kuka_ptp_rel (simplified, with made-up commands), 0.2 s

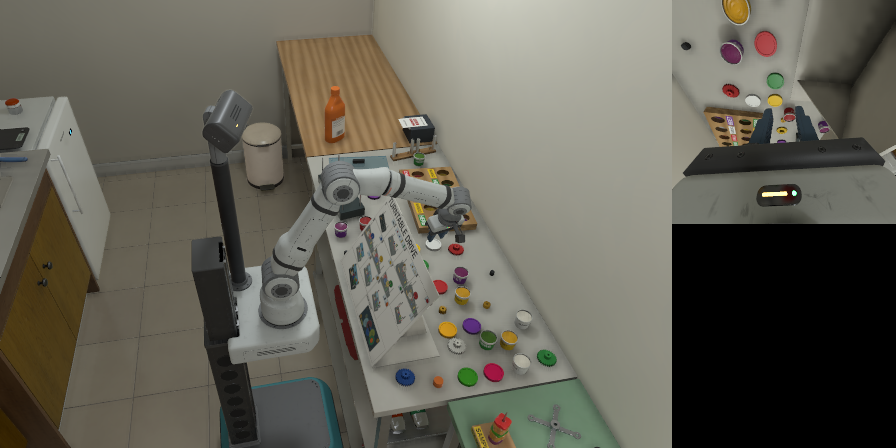R joints 3 22 90 20 73 -111, 589 48 261, -6 33 -94, -98 -20 -1, 32. Torso joints 606. Base. Camera -1 -1125 1462, 15 72 -67, 98 -20 1

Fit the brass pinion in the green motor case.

PTP_REL {A1 2.14, A2 5.27, A3 -1.22, A4 -2.15, A5 -0.31, A6 -12.80}
